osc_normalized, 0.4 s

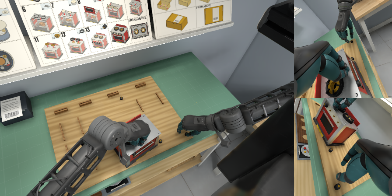R 313 -179 68, 17 3 -98, 73 67 15, 12, tips 15 28 125, 15 66 126, 7 44 74, -10 41 66. L 350 32 141, 1 -5 -100, -11 99 -5, 0, tips 15 -41 123, 23 -48 125, 6 -49 124, -10 -42 58. Base. Camera 113 222 798, 48 -39 -79, -55 -83 9

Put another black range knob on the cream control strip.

[0.013, -0.167, -0.092, 0.036, 0.130, -0.068, 0.74, 0.000, 0.000, 0.000, 0.000, 0.000, 0.000, 0.000, 0.000, 0.000, 0.000, 0.000, 0.000, 0.000, 0.000, 0.000, 0.000, 0.000, 0.000, 1.00, -0.006, 0.005, -0.002, 0.007, 0.001, 0.006, 0.000, 0.000, 0.000, 0.000, 0.000, 0.000, 0.000, 0.000, 0.000]
